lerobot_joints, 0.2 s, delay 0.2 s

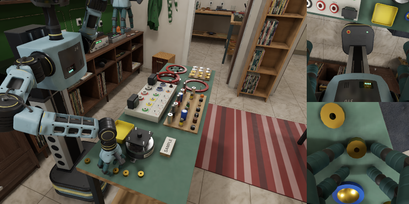R joints 89 69 -111 97 -93 68 -27, 458 -375 15, 0 -1 -100, -56 -83 0, 33, tips 18 -25 131, 19 24 131, -19 20 130, -19 -20 130. L joints 154 -6 -128 47 -18 111 -46, 412 0 510, 0 0 -100, 0 -100 0, 112, tips 19 66 131, 19 -66 131, -19 -66 131, -19 66 131. Torso joints 674. Base. Camera 702 -811 680, -14 82 -56, 98 19 3
{"right_j1.pos": 89.3, "right_j2.pos": 68.6, "right_j3.pos": -111.3, "right_j4.pos": 96.6, "right_j5.pos": -93.5, "right_j6.pos": 68.2, "right_j7.pos": -27.2, "right_grip.pos": 29, "right_thumb_x.pos": 18.2, "right_thumb_y.pos": -24.8, "right_thumb_z.pos": 130.7, "right_index_x.pos": 18.6, "right_index_y.pos": 24.0, "right_index_z.pos": 130.9, "right_middle_x.pos": -18.6, "right_middle_y.pos": 20.1, "right_middle_z.pos": 130.3, "right_ring_x.pos": -18.6, "right_ring_y.pos": -19.9, "right_ring_z.pos": 130.5, "left_j1.pos": 153.7, "left_j2.pos": -6.1, "left_j3.pos": -127.6, "left_j4.pos": 46.6, "left_j5.pos": -18.4, "left_j6.pos": 111.1, "left_j7.pos": -46.2, "left_grip.pos": 100, "left_thumb_x.pos": 18.6, "left_thumb_y.pos": 66.1, "left_thumb_z.pos": 131.0, "left_index_x.pos": 18.6, "left_index_y.pos": -66.1, "left_index_z.pos": 131.0, "left_middle_x.pos": -18.6, "left_middle_y.pos": -66.1, "left_middle_z.pos": 131.0, "left_ring_x.pos": -18.6, "left_ring_y.pos": 66.1, "left_ring_z.pos": 131.0, "t1.pos": 674.3, "forward.pos": 0.0, "left.pos": 0.0, "turn_left.pos": 0.0}

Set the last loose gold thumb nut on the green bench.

{"right_j1.pos": 91.0, "right_j2.pos": 69.8, "right_j3.pos": -110.3, "right_j4.pos": 98.0, "right_j5.pos": -92.8, "right_j6.pos": 70.8, "right_j7.pos": -25.7, "right_grip.pos": 21, "right_thumb_x.pos": 18.2, "right_thumb_y.pos": -19.4, "right_thumb_z.pos": 129.7, "right_index_x.pos": 18.6, "right_index_y.pos": 16.6, "right_index_z.pos": 128.9, "right_middle_x.pos": -18.6, "right_middle_y.pos": 14.4, "right_middle_z.pos": 128.7, "right_ring_x.pos": -18.6, "right_ring_y.pos": -14.5, "right_ring_z.pos": 128.5, "left_j1.pos": 153.8, "left_j2.pos": -6.1, "left_j3.pos": -127.6, "left_j4.pos": 46.7, "left_j5.pos": -18.4, "left_j6.pos": 111.1, "left_j7.pos": -46.2, "left_grip.pos": 100, "left_thumb_x.pos": 18.6, "left_thumb_y.pos": 66.1, "left_thumb_z.pos": 131.0, "left_index_x.pos": 18.6, "left_index_y.pos": -66.1, "left_index_z.pos": 131.0, "left_middle_x.pos": -18.6, "left_middle_y.pos": -66.1, "left_middle_z.pos": 131.0, "left_ring_x.pos": -18.6, "left_ring_y.pos": 66.1, "left_ring_z.pos": 131.0, "t1.pos": 674.3, "forward.pos": 0.0, "left.pos": 0.0, "turn_left.pos": 0.0}
